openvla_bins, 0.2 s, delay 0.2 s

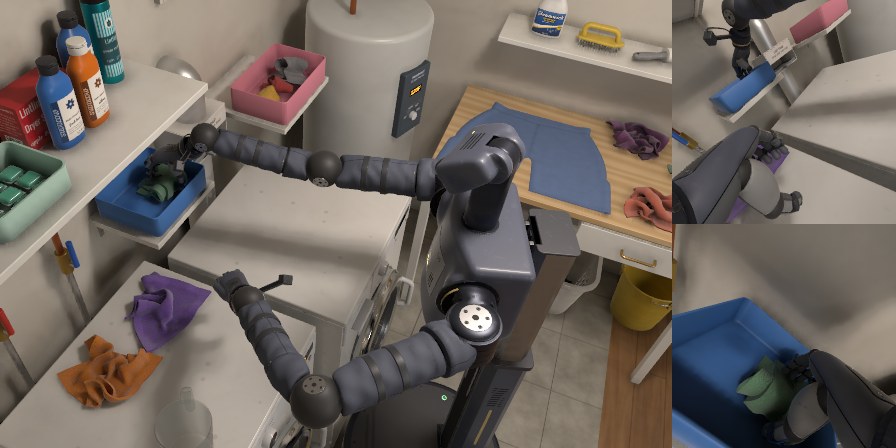R -470 -118 1692, -19 66 73, -93 -36 8, 74, tips 15 2 125, 21 91 126, 4 91 125, -13 92 122, -27 93 108. L -236 182 1537, -4 50 87, 51 75 -41, 56, tips 15 -11 124, 21 -82 125, 4 -82 125, -13 -82 122, -28 -85 109. Base. Camera 2224, 6 -70 -71

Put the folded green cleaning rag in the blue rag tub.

127 119 118 130 125 131 192 128 127 128 128 129 128 129 129 128 128 128 128 128 128 128 128 128 128 128 128 128 148 128 128 128 128 128 128 128 128 128 128 128 128 128 128 128 128 128 128
